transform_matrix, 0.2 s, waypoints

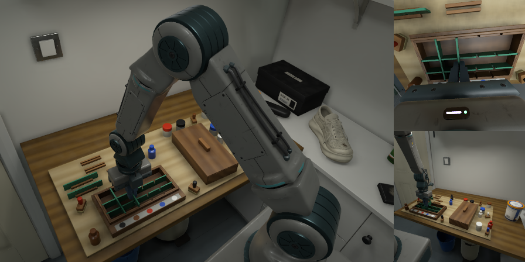R 485 117 53, 0 0 -100, -11 -99 0, 2. Base. Camera -8 389 787, 52 -55 -65, -67 -74 9
matrix: 0.994 -0.107 0.003 0.485 -0.107 -0.994 0.000 0.117 0.003 0.000 -1.000 0.053; gripper: 0.002
base: 0.000 0.000 0.000

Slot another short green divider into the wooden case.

matrix: 0.994 -0.107 0.004 0.485 -0.107 -0.994 0.000 0.117 0.004 0.000 -1.000 0.041; gripper: 0.000
